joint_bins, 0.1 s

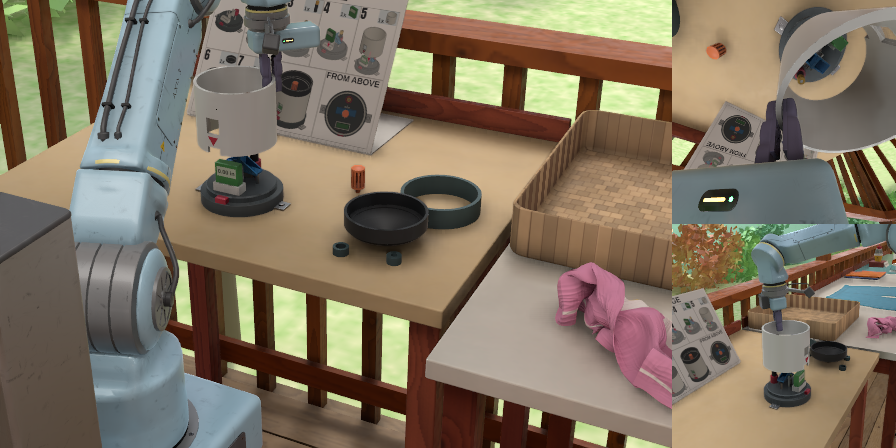R joints -19 47 -9 60 -23 92 -62, 673 152 986, -6 -6 -100, -72 70 0, 4. Torso joints 476. Camera -670 -627 1572, 79 39 -47, 44 -90 0

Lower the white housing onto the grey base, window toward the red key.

129 129 129 129 128 126 124 0 128
